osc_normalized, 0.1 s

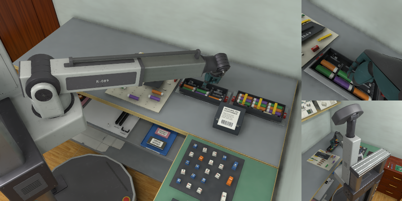R 744 -157 55, -33 10 -94, 85 46 -25, 0, tips 17 43 120, 16 60 122, 6 35 83, -8 30 75, -17 32 67. Base. Camera -63 -805 1030, 40 55 -73, 80 -60 -2

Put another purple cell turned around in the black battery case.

[-0.001, -0.002, 0.044, 0.018, -0.046, -0.011, 1.00, -0.005, -0.025, 0.008, -0.006, 0.025, 0.003, 0.000, 0.004, 0.013, 0.000, 0.004, 0.012, -0.002, 0.003, 0.012, 0.000, 0.000, 0.000]
